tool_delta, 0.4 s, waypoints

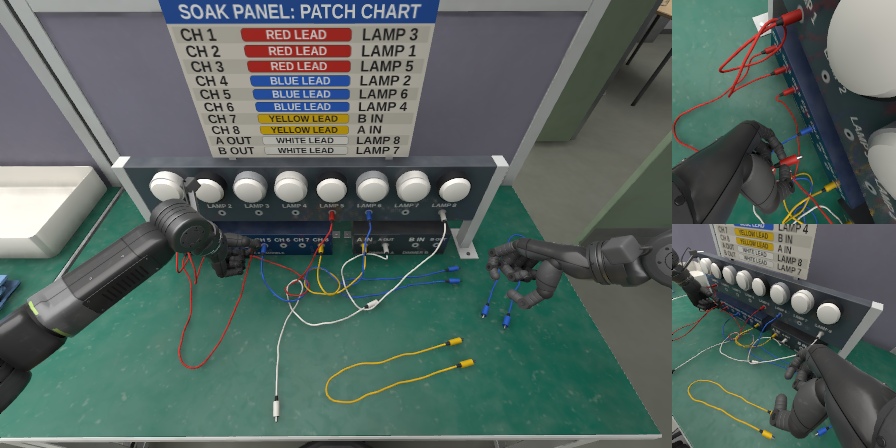R 275 458 276, -47 86 -20, -31 6 95, 13, tips 17 27 106, 17 67 108, 6 43 74, -10 40 66, -21 39 60. L -180 561 437, 74 56 37, 62 -78 -6, 0, tips 17 -35 106, 19 -56 107, 7 -45 63, -10 -43 56, -22 -42 51. Base. Head 0 47. Camera 1486, 0 73 68, 100 0 0

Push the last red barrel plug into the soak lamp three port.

R500501500500500500501t500500500i500500500m500500500r500500500l500500500 L540508506494511490499t502490495i501510494m500500499r500500500l501501500 B500500500
